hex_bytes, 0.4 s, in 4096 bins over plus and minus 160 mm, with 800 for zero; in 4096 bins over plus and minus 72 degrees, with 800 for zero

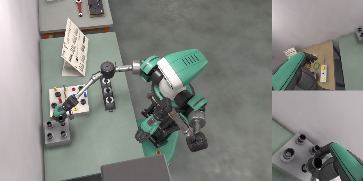R -395 1668 769, 0 100 1, -98 0 -21, 24, tips 16 26 124, 24 66 126, 6 65 125, -10 43 56, -22 42 51. L 147 1294 540, 0 100 0, 75 0 66, 96, tips 15 12 123, 21 -106 124, 4 -106 125, -13 -107 122, -28 -104 102. Base. Camera 1834, 7 85 52, 100 -8 0

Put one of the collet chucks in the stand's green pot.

743643684800800800E8A800800800800800800800800800800800800800800800800800800800800800000800800800800800800800800800800800800800800800800800800
